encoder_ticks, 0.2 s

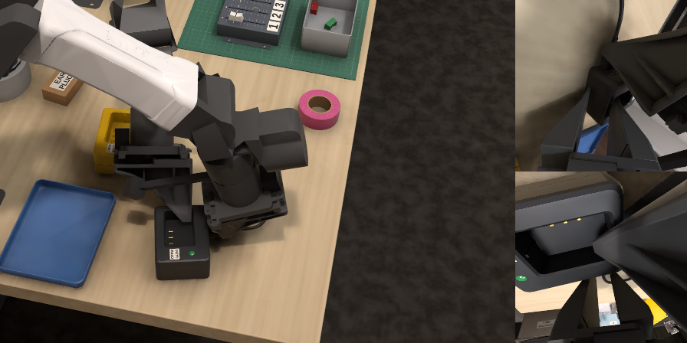R joints 13 17 108 39 82 -5, 403 -202 20, 23 20 -95, -33 94 12, 19. L joints 61 35 96 4 79 -96, 349 -198 31, 18 -70 -69, 24 -65 72, 29. Camera 516 -834 923, -8 63 -77, 98 19 6
2191,2242,3278,2494,2979,1995,19,2743,2450,3140,2090,2952,955,29

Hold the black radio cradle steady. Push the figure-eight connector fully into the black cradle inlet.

2191,2242,3278,2493,2979,1995,34,2743,2450,3140,2088,2953,955,27
